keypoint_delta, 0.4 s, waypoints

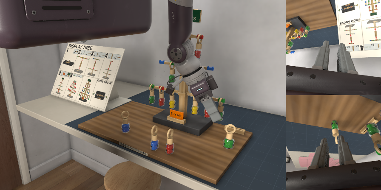R 216 305 699, 49 87 -10, 17 2 99, 23. L -237 103 1017, 46 87 20, -39 0 92, 21. Base. Camera 432, 0 32 95, 100 1 0

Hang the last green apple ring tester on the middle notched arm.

R520543500503500502503499502 L500500500501500500501500500 B500500500
